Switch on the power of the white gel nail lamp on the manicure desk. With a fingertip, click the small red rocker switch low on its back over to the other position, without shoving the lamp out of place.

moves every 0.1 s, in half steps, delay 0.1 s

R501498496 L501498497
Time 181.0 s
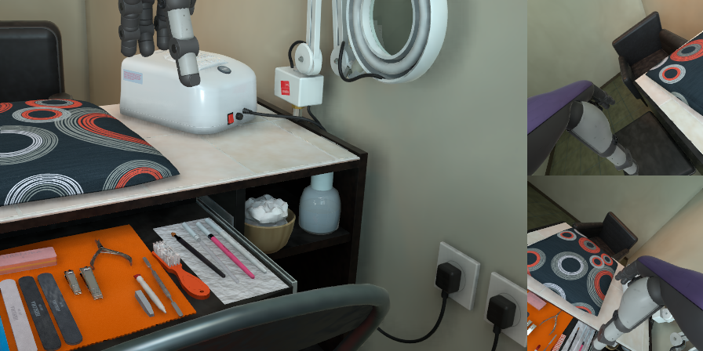C521 R466553507500600499450501587168t526482716i537682718m507683719r478684713l451681680e580467399 L310564460500600500551500414168t526518716i537318718m507317719r478316713l451319680e252527340

R501498497t512507502i500506498m500502500
Rt564546501i503526488m500516498r499507498l500501499
Rt600598476i506549471m500540492r498521493l495508495 L501498497
Rt584639441i509557458m501559479r494551474l489518487
Rt513645419i507540467m501561465r493550471l482532473
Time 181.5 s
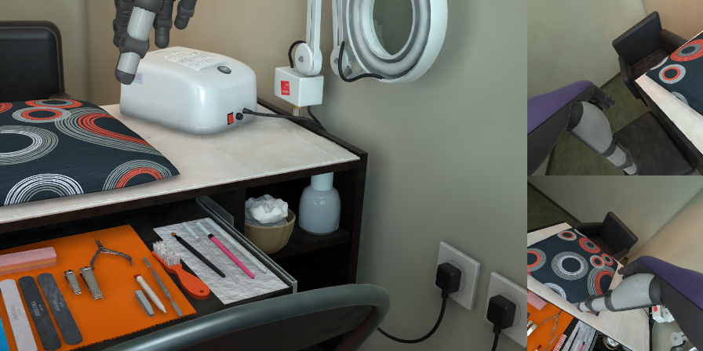C521 R466554507500600499450500587120t633580691i543727694m507727710r475712703l446686677e580466399 L310564460500600500550500414168t526518716i537318718m507317719r478316713l451319680e252527341

Rt466601439i504520481m501532477r494539471l484528474
Rt468544474i501509490m500517485r497516486l490516484
Rt485510496i501506494m500503497r499505494
Rt498490514i503491508m500451531r501478517l499499500
Rt486480524i505477519m500352526r506401537l505454527
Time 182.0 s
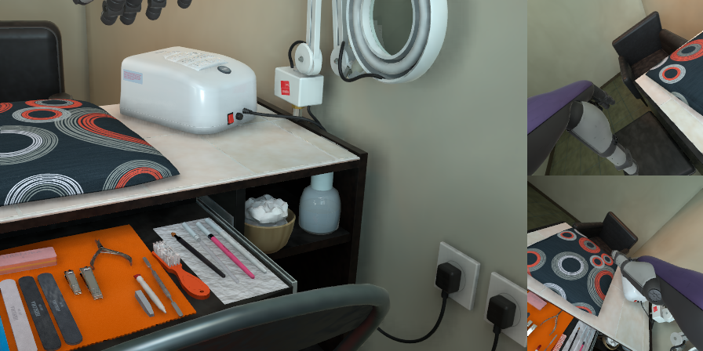C521 R466553507500600499450501587045t602675638i547741681m508750695r470743681l431711655e580467399 L310564460500600500550500414168t526518716i537318718m507317719r478316713l451319680e252527341

Rt471470526i505467524m501318452r511332488l521380514
Rt462474517i503472517m502375399r511353413l528363454
Rt469484508i501484508m501460418r506430396l519415415
Rt486493502i500496501r502491441l512478439
Rt497496501i500499499m500500489l504502476
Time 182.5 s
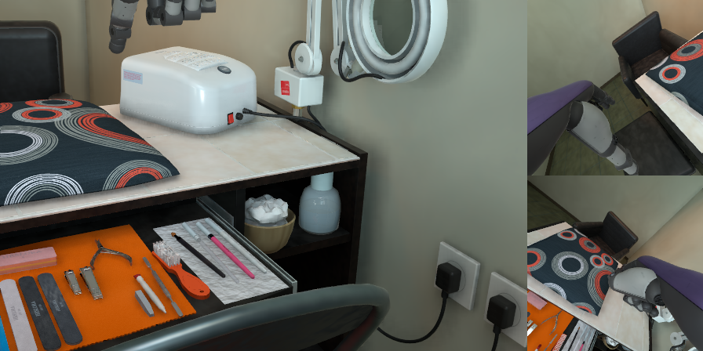C521 R466553507500600499450501587000t557641666i550692715m509568621r483565607l461564603e580467399 L310564460500600500550500414168t526518716i537318718m507317719r478316713l451319680e252527341

Rt500495501i500502498m500502491r500501496l501501492
R515502501503502501500t500496500i501504497l500502496
R535506505505504503500t499498499i501506497l500500498
R561518513508508504500t499499499
R586530522510510505500
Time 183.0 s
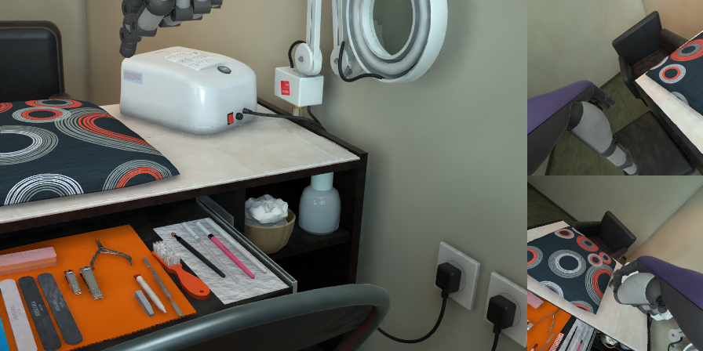C521 R472555509499600502452498588000t557637665i550687717m509570612r483566603l461565596e581460395 L310564460500600500550500414168t526518716i537318718m507317719r478316713l451319680e252527341

R594540527513512506500i501506496
R593546530515514506500
R587550532514514504500
R584556535514514504500
R579564539516516503500
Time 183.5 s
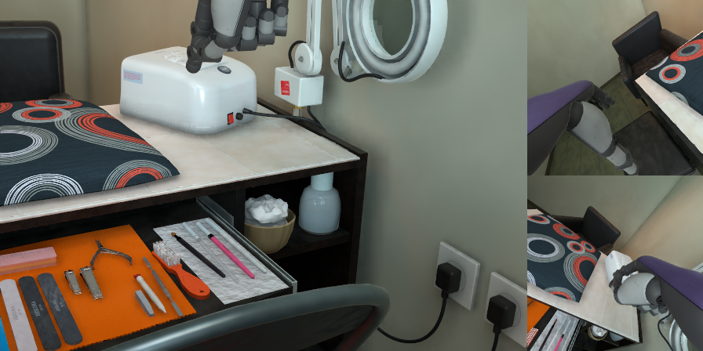C521 R495568519494599514463485592000t557636665i550686717m509570612r483566603l461565595e583451388 L310564460500600500550500414168t526518716i537318718m507317719r478316713l451319680e252527341

R574570538518516502500
R558570535516516503500
R543568532515514501500
R531566530515514501500
R517562526515514501500
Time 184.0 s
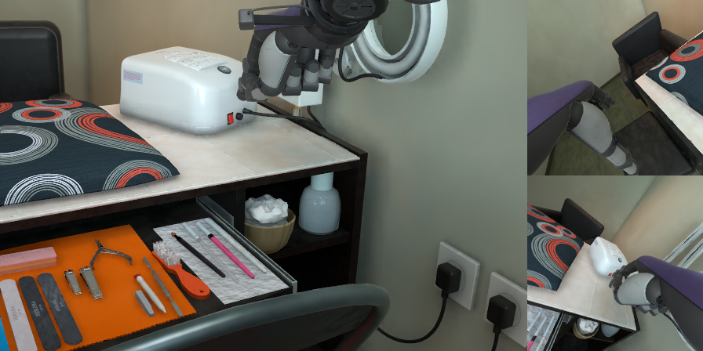C521 R509586529492596527476472593000t557636665i550686717m509570612r483566603l461565595e585464389 L310564460500600500550500414168t526518716i537318718m507317719r478316713l451319680e252527340

R510558522515514499500
R499544515510508499500
R497530510
R499514504
R499508498
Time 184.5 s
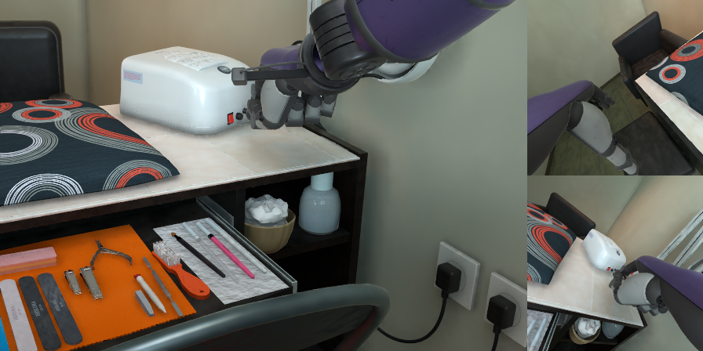C521 R510597534493594533481466592000t557636665i550686717m509570612r483566603l461565595e584473393 L310564460500600500550500414168t526518716i537318718m507317719r478316713l451319680e252527340

hold
hold
hold
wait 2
R503498495
hold
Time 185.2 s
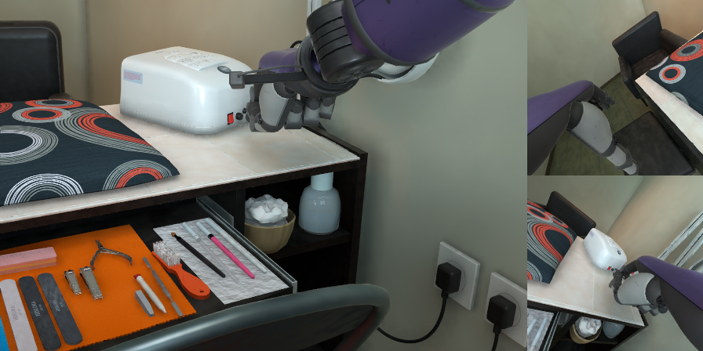C521 R510597534493594533481466592000t557636665i550686717m509570612r483566603l461565595e584473393 L310564460500600500550500414168t526518716i537318718m507317719r478316713l451319680e252527341

hold
hold
R497504528
R491508554
R486512551
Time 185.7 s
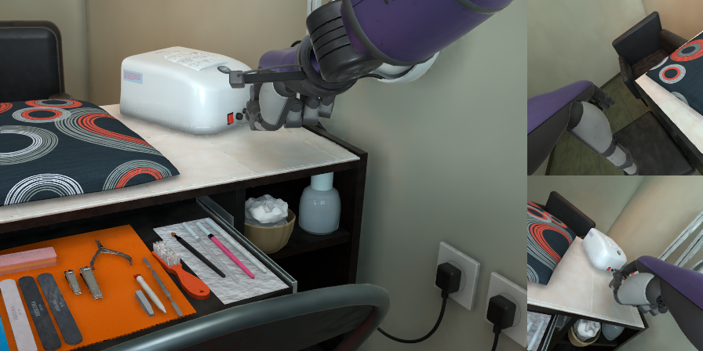C521 R509598539493594533481466592000t557636665i550686717m509570612r483566603l461565595e582476397 L310564460500600500550500414168t526518716i537318718m507317719r478316713l451319680e252527340

R481514532
R463522529
R450532534
hold
R494504502i503507496
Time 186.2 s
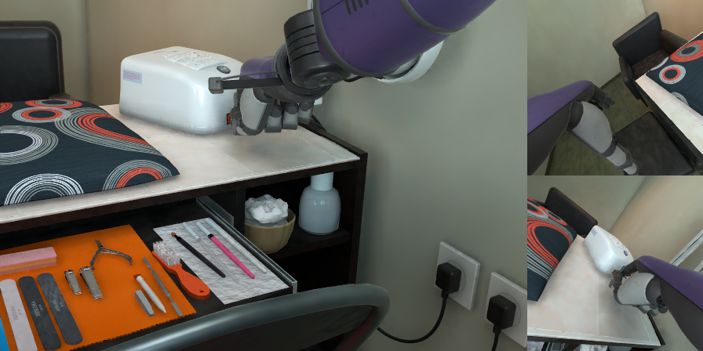C521 R501605548493594533482467592000t557636665i548684718m509570612r483566603l461565595e577484406 L310565460500600500550500414168t526518716i537318718m507317719r478316713l451319680e252527340

R504492492i503508495
R504492494i502509494
Ri501507495
Ri501505496
Ri502506496
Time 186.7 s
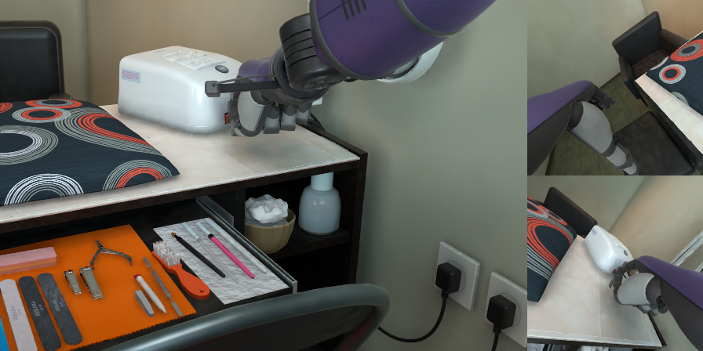C521 R501604547493594534482466592000t557636665i550690713m509570612r483566603l461565595e577483405 L310565460500600500550500414168t526518716i537318718m507317719r478316713l451319680e252527341

R506492494i502506496
R518482483i502506497
R529464473i501506498
R539444459i500499501
R538430451i499497503
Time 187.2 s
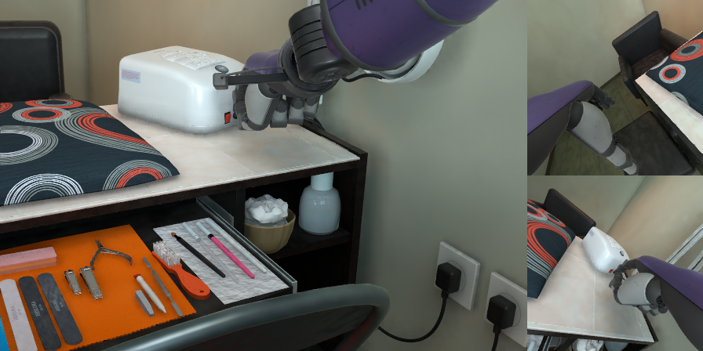C521 R506597542494594534482465592000t557636665i551697709m509570612r483566603l461565595e581477399 L310564460500600500550500414168t526518716i537318718m507317719r478316713l451319680e252527341

R529422450498500501500i499496503
R515428457
R507450472e508490485
R503476484e497504505
R503492495e493510517
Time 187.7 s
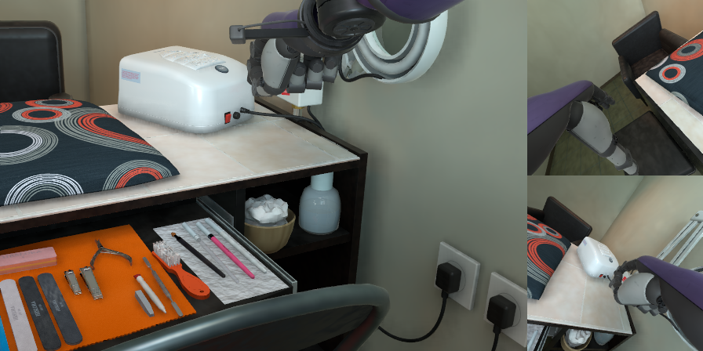C521 R510581534494594535482465592000t557636665i551693712m509570612r483566603l461565595e586467387 L310564460500600500550500414168t526518716i537318718m507317719r478316713l451319680e252527341

hold
hold
hold
hold
R501500497
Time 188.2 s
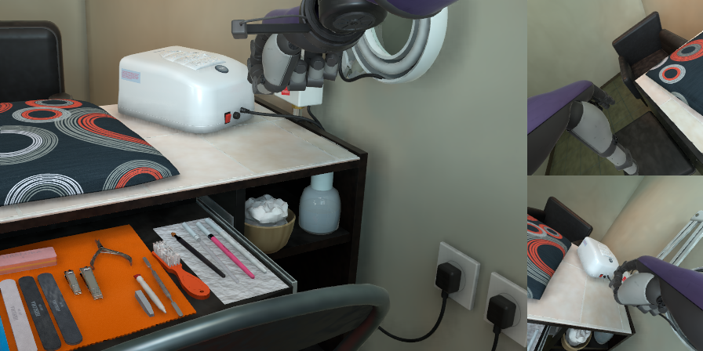C521 R510581533493594533482466592000t557636665i551693712m509570612r483566603l461565595e586467387 L310564460500600500550500414168t526518716i537318718m507317719r478316713l451319680e252527340

hold
hold
hold
hold
hold
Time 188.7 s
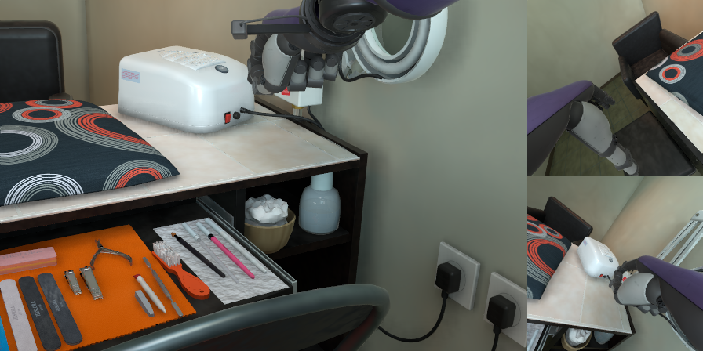C521 R510581533493594533482466592000t557636665i551693712m509570612r483566603l461565595e586467387 L310564460500600500550500414168t526518716i537318718m507317719r478316713l451319680e252527341

hold
hold
hold
hold
hold
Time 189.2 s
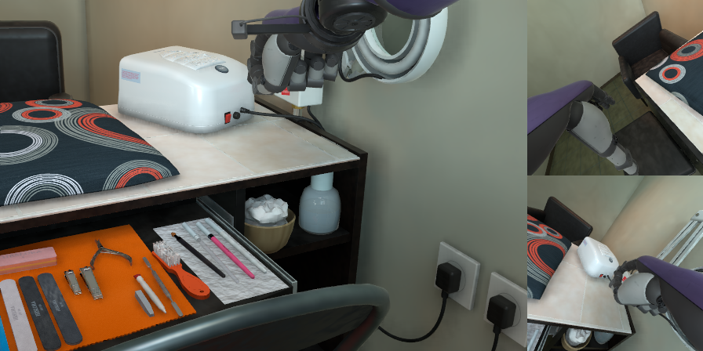C521 R510581533493594533482466592000t557636665i551693712m509570612r483566603l461565595e586467387 L310564460500600500550500414168t526518716i537318718m507317719r478316713l451319680e252527341

done
